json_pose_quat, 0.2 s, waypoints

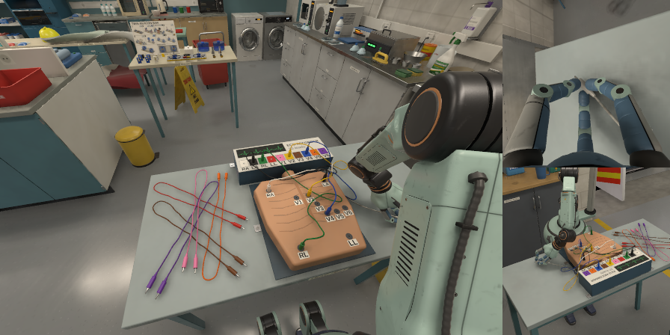R 255 -365 25, -43 -56 -71, 43 56 -71, 10, tips 0 -18 147, 11 1 145, -11 2 145. Base. Head -13 46. Camera 56 192 587, 68 -16 -72, -22 -97 0
{"arm": {"position": [0.255, -0.365, 0.025], "rotation": [0.122, -0.293, -0.876, 0.363], "gripper": 0.010, "thumb": [0.000, -0.018, 0.147], "index": [0.011, 0.001, 0.145], "middle": [-0.011, 0.002, 0.145]}, "base": [0.000, 0.000, 0.000], "head": [-0.225, 0.799]}

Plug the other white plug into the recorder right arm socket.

{"arm": {"position": [0.261, -0.367, 0.034], "rotation": [0.123, -0.295, -0.876, 0.360], "gripper": 0.000, "index": [-0.005, 0.000, 0.138], "middle": [0.005, 0.000, 0.138]}, "head": [-0.223, 0.799]}
